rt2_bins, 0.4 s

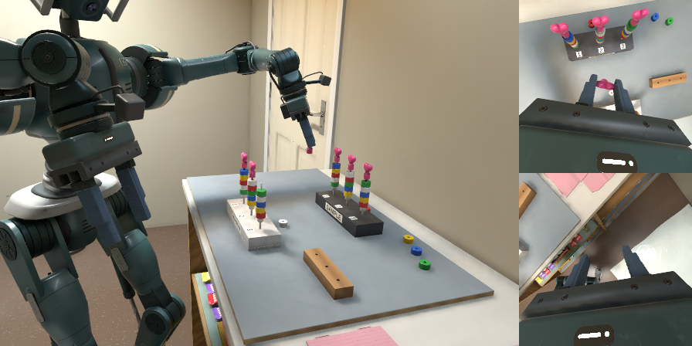R 497 -316 245, 33 7 -94, 22 -98 0, 60. L 528 293 237, 35 14 -93, 35 -94 -1, 30. Base. Camera 844 -634 460, -43 85 -31, 89 45 2

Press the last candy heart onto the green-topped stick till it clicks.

0 128 128 128 128 128 128 116 106 59 122 128 127 172 207 128 128 128
